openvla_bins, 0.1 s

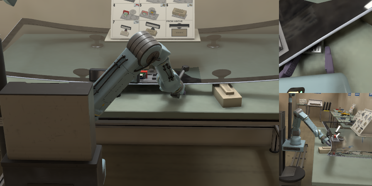R 192 -3 2027, 38 26 88, 89 15 -43, 69. Base. Camera 1632, -1 -93 -38

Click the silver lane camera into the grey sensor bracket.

129 127 130 128 128 128 245 128 128 128
